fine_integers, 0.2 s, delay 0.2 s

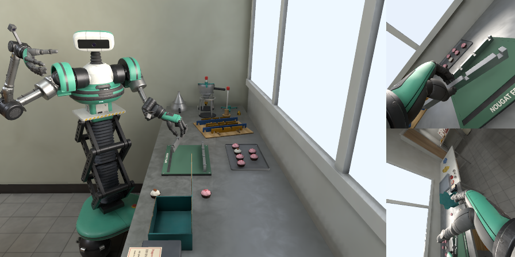R 426 -340 526, 68 73 -4, 66 -63 -40, 96, tips 15 -12 123, 21 106 124, 4 106 125, -13 107 122, -28 104 102. L 591 192 107, 14 28 -95, -75 -60 -29, 7, tips 15 -36 124, 24 -58 125, 6 -58 125, -10 -42 56, -22 -41 51. Base. Camera 1745 -625 660, -74 58 -35, 62 78 0
42634,-34019,52649,-17854,-3773,-14286,9600,1493,-1204,12306,2111,10566,12424,394,10634,12532,-1255,10669,12162,-2815,10436,10222,59130,19156,10719,-25603,11946,-186,689,1509,-3632,12398,2373,-5806,12500,579,-5835,12464,-1033,-4220,5581,-2189,-4119,5095,0,0,0

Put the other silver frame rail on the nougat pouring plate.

42567,-34103,52633,-17839,-3779,-14287,9600,1492,-1200,12307,2113,10562,12425,393,10631,12533,-1256,10666,12164,-2815,10434,10224,62175,11221,9620,-26364,9494,-235,0,1714,-5576,11596,2189,-4813,12120,541,-4983,12083,-1055,-4242,5560,-2129,-4080,5131,-17,18,1
